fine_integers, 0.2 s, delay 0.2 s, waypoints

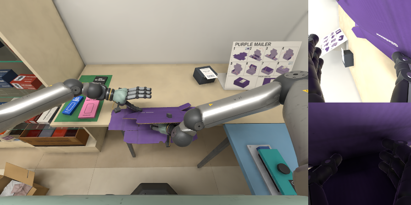R 479 -36 24, 70 27 -66, -20 96 18, 65, tips 0 -40 144, 23 44 146, 0 42 146, -23 42 146. L 525 55 120, 2 -93 -37, 0 37 -93, 124, tips 0 68 147, 23 -74 147, 0 -74 147, -23 -74 147. Base. Head 0 50. Camera 125 1 592, 64 0 -76, 0 -100 0
47878,-3632,2405,-1488,23134,3142,6479,0,-4046,14437,2303,4406,14589,0,4203,14640,-2303,4203,14640,52451,5522,11977,-168,25878,-17495,12419,0,6785,14689,2303,-7403,14656,0,-7403,14656,-2303,-7403,14656,0,0,0,-11,8724

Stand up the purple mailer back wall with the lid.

47878,-3632,1405,-1575,23411,3237,6908,0,-4346,14512,2303,4166,14628,0,4201,14643,-2303,4202,14642,55453,7519,12977,-1448,25361,-19851,12040,0,6919,14422,2303,-6877,14661,0,-6877,14661,-2303,-6877,14661,-22,63,1,-13,8723
